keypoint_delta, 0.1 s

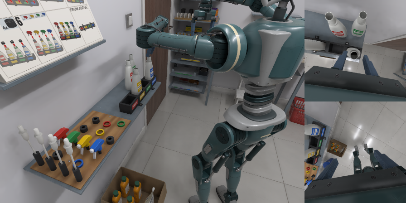R 289 256 1081, 0 100 0, 94 0 33, 110. L -15 394 1123, -34 93 12, 37 2 93, 48. Base. Camera 611, 0 56 83, 100 -1 0

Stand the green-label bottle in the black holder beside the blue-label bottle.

R500500500 L476484509500500499501500499 B500500500
